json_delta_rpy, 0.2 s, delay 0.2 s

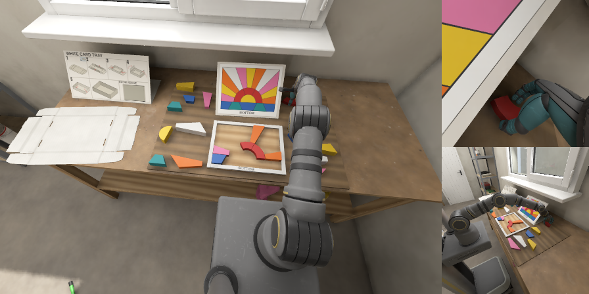R 701 -114 34, 0 0 -100, 96 -27 0, 45, tips 13 11 104, 17 68 105, 3 69 105. Base. Camera 8 165 692, 51 5 -86, 10 -100 0

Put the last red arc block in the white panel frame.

{"arm": {"grip": 0.55, "thumb": {"thumb_x": -0.1, "thumb_y": 3.1, "thumb_z": 0.0}, "index": {"index_x": 0.0, "index_y": -2.6, "index_z": 0.0}, "middle": {"middle_x": 0.0, "middle_y": -2.6, "middle_z": 0.0}}}
